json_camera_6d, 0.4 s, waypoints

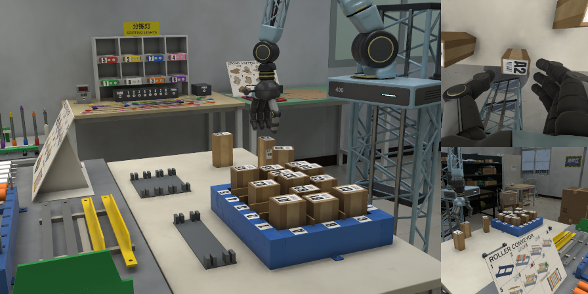R 181 -82 1793, 4 98 20, -34 -18 92, 81, tips 0 -53 176, 30 51 178, 0 51 178, -30 51 178. Camera 548, -2 -97 -25
{"arm": {"position": [0.181, -0.082, 1.793], "rotation": [-0.940, 0.103, -0.326, -0.340, -0.178, 0.923], "gripper": 0.081, "thumb": [0.000, -0.053, 0.176], "index": [0.030, 0.051, 0.178], "middle": [0.000, 0.051, 0.178], "ring": [-0.030, 0.051, 0.178]}}

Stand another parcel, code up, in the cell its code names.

{"arm": {"position": [0.181, -0.039, 1.804], "rotation": [-0.940, 0.096, -0.328, -0.340, -0.173, 0.924], "gripper": 0.081, "thumb": [0.000, -0.053, 0.176], "index": [0.030, 0.050, 0.178], "middle": [0.000, 0.051, 0.178], "ring": [-0.030, 0.051, 0.178]}}
